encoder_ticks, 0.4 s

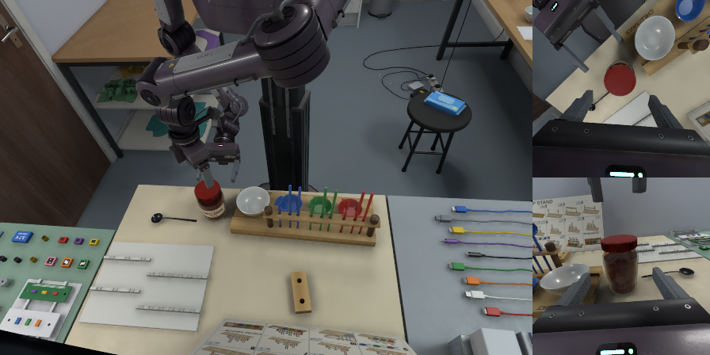R joints -17 19 -71 62 70 26 41, 279 -93 82, 96 24 -10, 25 -97 0, 100. L joints 80 -2 -110 88 -70 -9 -31, 359 -73 205, 0 0 -100, 51 86 0, 90. Torso joints 946. Base. Camera 788 339 831, -57 -29 -77, -36 93 -9
1858,2265,1245,2758,2842,2347,2519,100,2960,2029,795,3049,1255,1943,1698,90,946,0,0,2048

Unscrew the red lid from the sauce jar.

1859,2263,1246,2755,2842,2348,2520,100,2928,2014,765,3016,1288,1925,1683,90,946,0,0,2048
